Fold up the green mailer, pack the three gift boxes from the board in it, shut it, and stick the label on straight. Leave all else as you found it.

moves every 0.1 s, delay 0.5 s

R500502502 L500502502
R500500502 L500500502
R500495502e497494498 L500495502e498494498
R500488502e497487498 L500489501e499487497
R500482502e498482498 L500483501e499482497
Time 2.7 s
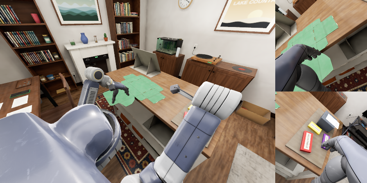C538 R559589308500600500574500568096t515488623i521606624m504606625r487607622l472604602e500591256 L470604363499600500426500432096t515512623i521394624m504394625r487393622l472396602e424613310 E547538

R500478502e498479499 L500479502e498478499
R500477502e498477499 L500477502e497476500
R500478502e498478499 L500479502e498477499
R501481502e498480498 L500481502e498479498
R501482502e497481498 L500482502e498480498
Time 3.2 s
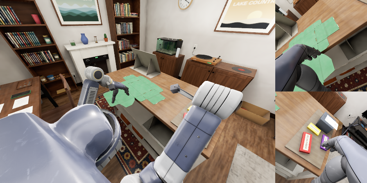C538 R558588308500600500574500568096t515488623i521606624m504606625r487607622l472604602e500592256 L470604363499600500426500432096t515512623i521394624m504394625r487393622l472396602e424614310 E547538

R500483502e497482497 L500483502e499482497
R500482502e497482497 L500483502e499481497
R500482502e497482497 L500482502e498481497
R500482502e497482497 L500482502e498481497
R500483502e497482497 L500483502e499481497
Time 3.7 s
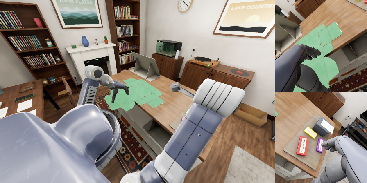C538 R559587308500600500574500568096t515488623i521606624m504606625r487607622l472604602e500591257 L470602363499600500426500432096t515512623i521394624m504394625r487393622l472396602e423613311 E547538

R500483502e497482497 L500484502e499481496
R500482502e497481497 L500483502e499481496
R500481502e497481497 L500482502e498480497
R500484502e497483497 L500484502e499482496
R500489502e497486495 L500489502e500486493
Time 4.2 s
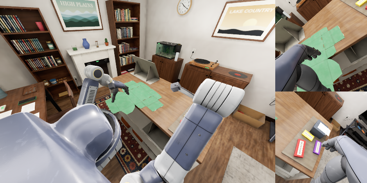C538 R559587308500600500574500568096t515488623i521606624m504606625r487607622l472604602e500591257 L470602364499600500426500432096t515512623i521394624m504394625r487393622l472396602e423613312 E547538

R500495503 L500495502e500492494
hold
hold
hold
hold
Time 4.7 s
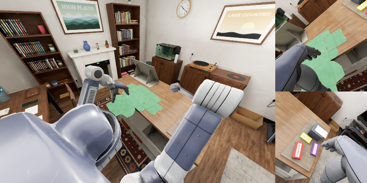C538 R558588308500600500574500568096t515488623i521606624m504606625r487607622l472604602e500591257 L470603364499600500426500432096t515512623i521394624m504394625r487393622l472396602e423613311 E547538

hold
E489505
E463517
E429532
E398547
L500502502 E378556
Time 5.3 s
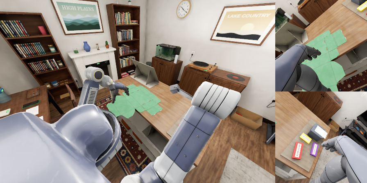C538 R558589309500600500574500568096t515488623i521606624m504606625r487607622l472604602e500591256 L470604364499600500426500432096t515512623i521394624m504394625r487393622l472396602e424613311 E547538

R500501502 E375557
E387551
E415539
hold
hold
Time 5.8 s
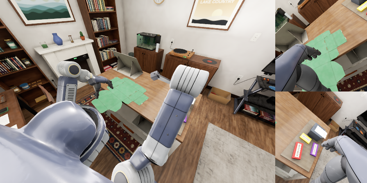C544 R536586322500600500554500584096t515488623i521606624m504606625r487607622l472604602e492589257 L437601353499600500445500416096t515512623i521394624m504394625r487393622l472396602e405611291 E533545

hold
hold
hold
hold
hold
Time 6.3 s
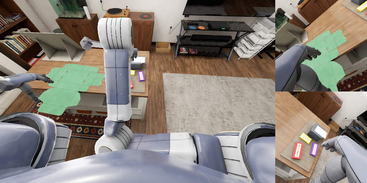C559 R481581331500600500502500600096t515488623i521606624m504606625r487607622l472604602e478583253 L380596306499600500498500400096t515512623i521394624m504394625r487393622l472396602e386605236 E502559

hold
B501504500
B502509500
B504514500
B505520499
B506525499
B508530499
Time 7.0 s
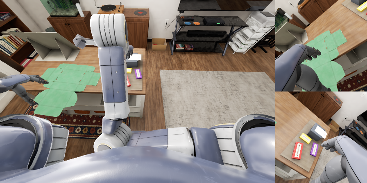C559 R478580331500600500500500600096t515488623i521606624m504606625r487607622l472604602e477583252 L378596303499600500500500400096t515512623i521394624m504394625r487393622l472396602e386605233 E500560

B509535500
B510539499
B511543499
B512547499
B513550499
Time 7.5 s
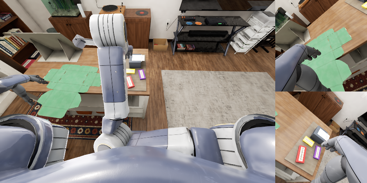C559 R478580331500600500500500600096t515488623i521606624m504606625r487607622l472604602e478583252 L377596303499600500500500400096t515512623i521394624m504394625r487393622l472396602e387605233 E500560

B514553499
B514556499
B514558499
B515560499
B516561499
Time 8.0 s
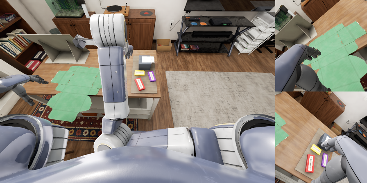C559 R478580331500600500500500600096t515488623i521606624m504606625r487607622l472604602e479583252 L377596303499600500500500400096t515512623i521394624m504394625r487393622l472396602e388605232 E500560

B516563499
B516565500
B516563498
B517561498
B516559498
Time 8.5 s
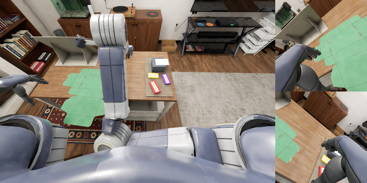C559 R478580331500600500500500600096t515488623i521606624m504606625r487607622l472604602e481583252 L378596303500600500500500400096t515512623i521394624m504394625r487393622l472396602e390605233 E500560

B515558498
B514557499
B514555499
B514552499
L502501504 B513548499
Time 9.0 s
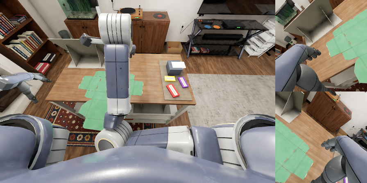C559 R481581335500600500500500600096t515488623i521606624m504606625r487607622l472604602e484583256 L381597306499600500500500400096t515512623i521394624m504394625r487393622l472396602e392605236 E500560

B511544499
B510540499
B509537499
B508532499
B507527500
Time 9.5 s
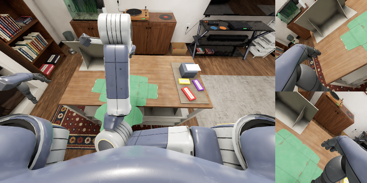C559 R481581334500600500500500600096t515488623i521606624m504606625r487607622l472604602e484583257 L381597306500600500500500400096t515512623i521394624m504394625r487393622l472396602e392605237 E500560

B506522500
B504517500
B503511499
B502506500
hold
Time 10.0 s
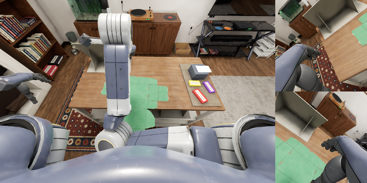C559 R481581334500600500500500600096t515488623i521606624m504606625r487607622l472604602e483583258 L381597306500600500500500400096t515512623i521394624m504394625r487393622l472396602e391605238 E500560

hold
hold
hold
hold
L501501502
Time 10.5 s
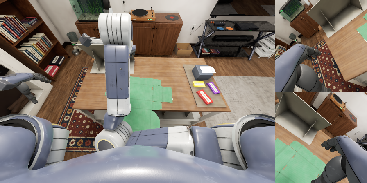C559 R482581334500600500500500600096t515488623i521606624m504606625r487607622l472604602e481583258 L381596306500600500500500400096t515512623i521394624m504394625r487393622l472396602e389605238 E500560

R501501502
R502498504501499500500
R502495507503498501500e501503495
R502492509504497501500e501504497
R502490511505496500500e501504499
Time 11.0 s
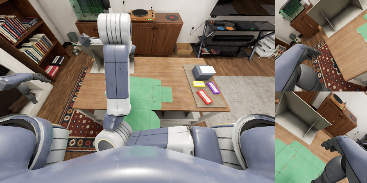C559 R481581334500600500500500600096t515488623i521606624m504606625r487607622l472604602e481583258 L380597306499600500500500400096t515512623i521394624m504394625r487393622l472396602e389605238 E500560

R502486513507495499500e502504502
R503483515508494498500e503505506
R504480516509493498500e504505509
R504478517511492497500e505505511
R504475517512491496500e506506514
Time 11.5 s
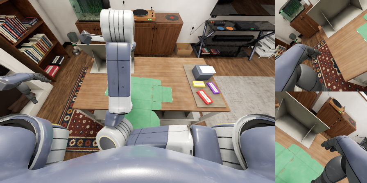C559 R481578337499600505496495600096t515488623i521606624m504606625r487607622l472604602e481584260 L381596306499600500500500400096t515512623i521394624m504394625r487393622l472396602e388605238 E500560

R504473517513489495500e508506517
R504472516515488493500e510505519
R504472515516488490500e512506521
R503473514516488488500e515505524
R501475513516487485500e518505525
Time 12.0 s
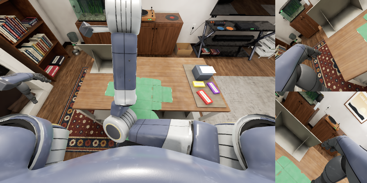C559 R483566345501597522482478596096t515488623i521606624m504606625r487607622l472604602e484585270 L381596306499600500500500400096t515512623i521394624m504394625r487393622l472396602e389605238 E500560

R500478511517486482500e521504526
R499481510516485480500e523504527
R498486509516485477500e526502527
R496493508515484474500e530502526
R495501507513484472500e533501525
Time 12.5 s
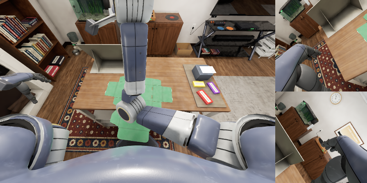C559 R485549354510586551456458579096t515488623i521606624m504606625r487607622l472604602e492588285 L381596306499600500500500400096t515512623i521394624m504394625r487393622l472396602e388605238 E500560

R494509506511484470500e535501524
R494519506509483468500e538500522
R496529507507482466500e541500519
R499540507504482465500e543499516
R503550506500482465500e545499513
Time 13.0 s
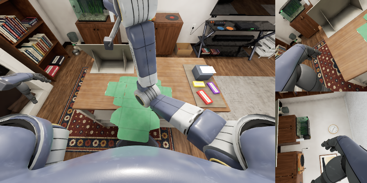C559 R483540358523558578419467548096t515488623i521606624m504606625r487607622l472604602e509592302 L381596306499600500500500400096t515512623i521394624m504394625r487393622l472396602e388605238 E500560

R508559505497481465500e546498509
R514568502493480466500e547498505
R521575498489480467500e547498501
R528579492486480469500e547498497
R534582485482480472500e547498492
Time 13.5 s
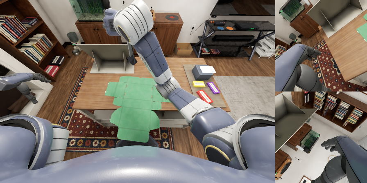C559 R481554361523530593404522516096t515488623i521606624m504606625r487607622l472604602e533594313 L381596306500600500500500400096t515512623i521394624m504394625r487393622l472396602e388605238 E500560

R540581478478481476500e547498488
R544576472476484481500e546498484
R546568467475488487500e544499480
R546558463475493492500e543498477
R543548462476498497500e541498474
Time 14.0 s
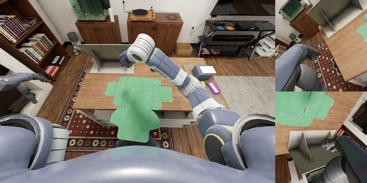C559 R491594359507537593437574475096t515488623i521606624m504606625r487607622l472604602e562595314 L381596306500600500500500400096t515512623i521394624m504394625r487393622l472396602e388605238 E500560

R540538463478503501500e539497470
R535530464479507503500e537497468
R531524464481510505500e534496466
R527520465482511506500e532496463
R523516465483512506500e528496461 L500501502
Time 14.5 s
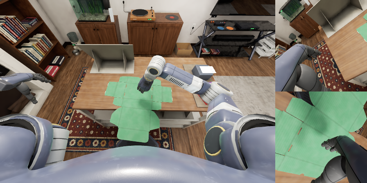C559 R515632340502572569468566432096t515488623i521606624m504606625r487607622l472604602e587595304 L380596306500600500500500400096t515512623i521394624m504394625r487393622l472396602e388605238 E500560

R518513466484513507500e525496460
R513510466484514507500e523496459
R510507468485513507500e520496459
R507505470486513507500e517496459
R505504473487513507500e515496459
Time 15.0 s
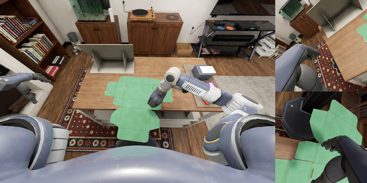C559 R533647318503592539452535419096t515488623i521606624m504606625r487607622l472604602e604593288 L380596306499600500500500400096t515512623i521394624m504394625r487393622l472396602e388605238 E500560

R502502476488512507500e513495460
R500500478489511507500e511494461
R499499481490511507500e509494462
R498499484492510506500e507494464
R497498486493509505500e506493467
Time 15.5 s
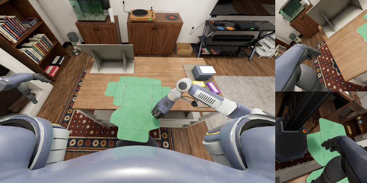C559 R539651298496599512430505429096t515488623i521606624m504606625r487607622l472604602e614592271 L380597306499600500500500400096t515512623i521394624m504394625r487393622l472396602e388605238 E500560

R497498489493508505500e504494469
R498499492494507505500e503495471
R498499494495506504500e503494474
R499499495496504502500
R499500498497503501500
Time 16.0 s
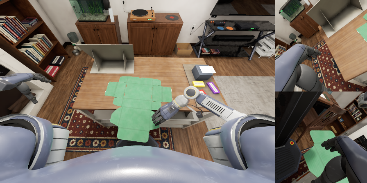C559 R537650285484599496417484446096t515488623i521606624m504606625r487607622l472604602e617592257 L380597306499600500500500400096t515512623i521394624m504394625r487393622l472396602e388605238 E500560

R500501500
hold
R501502501500500501500
hold
R501502502
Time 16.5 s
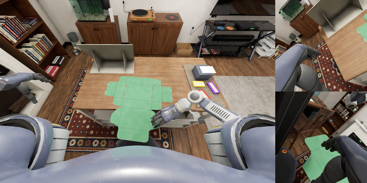C559 R536648280476596489413474458096t515488623i521606624m504606625r487607622l472604602e618591249 L380596306499600500500500400096t515512623i521394624m504394625r487393622l472396602e388605238 E500560

hold
hold
hold
R502503504
hold
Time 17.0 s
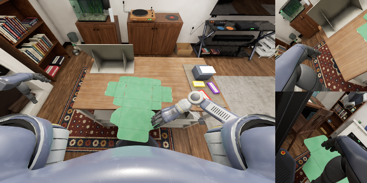C559 R535647279475596488413472459096t515488623i521606624m504606625r487607622l472604602e617592248 L380596306499600500500500400096t515512623i521394624m504394625r487393622l472396602e388605238 E500560

hold
R501502502
hold
Rt500502501i500498501m500497500r500498500l500498501 L501502501500501500500t500498501i500502501m500502500r500503500l500502501
Rt500510501i500490501m500489500r500489500l500492504 L512510498501511500500t500490501i500510501m500511500r500511500l500508504
Rt500511501i500489501m500488500r500488500l500492504 L525521495503524500500t500489501i500511501m500512500r500512500l500508504
Rt500513500i500488500m500488500r500489500 L532526493504531499500t500487500i500512500m500512500r500512500
Rt500512500i500489500m500488500r500488500l501494503 L534527493504533498500t500488500i500511500m500512500r500512500l501506503
Rt500506500i500497500m500498500r500494500l501494503 L533527493504533498500t500494500i500503500m500502500r500506500l501506503e527519489
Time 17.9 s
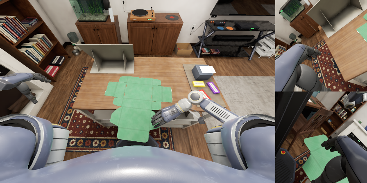C559 R536648280475596488413472459096t515488623i521606624m504606625r487607622l472604602e617592248 L380596306499600500500500400096t515512623i521394624m504394625r487393622l472396602e388605238 E500560

Rt500504500i500499500m500499500r500499500l500492502 L532527493503532497500t500496500i500501500m500501500r500501500l500508502
Rt500504500i500499500m500499500r500497500l500495501 L533527494502532497500t500496500i500501500m500501500r500502500l500505501
Rt500515500i500492500m500494500l500498500 L533527495502533497500t500485500i500508500m500506500r500503500l500502500e518510491
Rt500502500i500496500m500495500 L527522498502528497500t500498500i500504500m500505500e510503488
Rt500507500i500496500 L513511500501514498500t500493500i500504500e506501490
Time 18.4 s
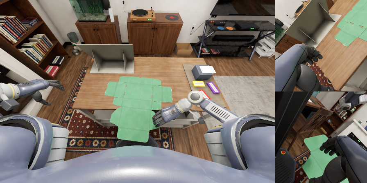C559 R536648280475596488413472459071t515504624i521590625m504590625r488591622l472595607e617592248 L393606303501600505458505409071t515496624i521410625m504410625r488410622l472405607e398615237 E500560

Rt500494500i500501500 L503503501500504499500t500506500i500499500
hold
hold
hold
hold
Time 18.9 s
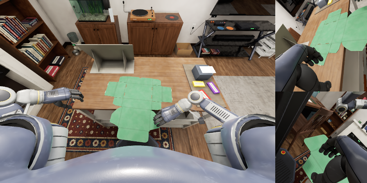C559 R535648280475596488413472459054t515515624i521583626m504585625r488585622l474584611e617592248 L411620299510599507415512449054t515485625i521417626m504415625r488415622l474416611e405620235 E500560

hold
L499502503
hold
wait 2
L500502503
L503503504500503500500
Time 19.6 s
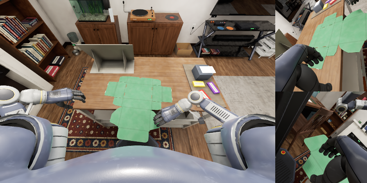C559 R536648280475596488413472459059t515510624i521584626m504584625r488585622l474584611e617592248 L412621299511599507413513452059t515490624i521416626m504416625r488415622l474416611e405620235 E500560

L509504507500509500500e500498494
L515507510501515500500e494495494
L522511512502521500500e490493496
L529515511502526499500e487490498
L534518508502529498500e485487500
L536521504501531497500e483485503
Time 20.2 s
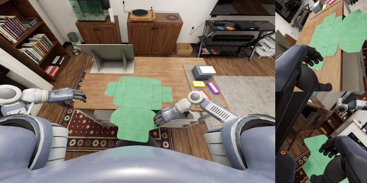C559 R536648280475596488413472459059t515510624i521584626m504584625r488585622l474584611e617592248 L413621300511599507412513455059t515490624i521416626m504416625r488415622l474416611e405620236 E500560

L536524498500531496500e482482505
L534526491498530495500e482481505
L530527486497527495500e483480506
L523526483497524496500e484480505
L517524482497520496500e486481504
